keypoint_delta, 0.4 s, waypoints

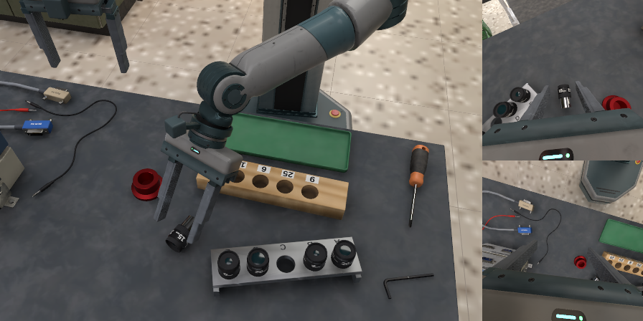R -293 518 654, 0 100 0, 99 0 -12, 128. L -113 657 377, -34 81 -48, -82 0 57, 66. Camera 727, 0 78 62, 100 0 0

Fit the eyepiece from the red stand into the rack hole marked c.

R500500500500500500500500500 L499508501505500495497500501
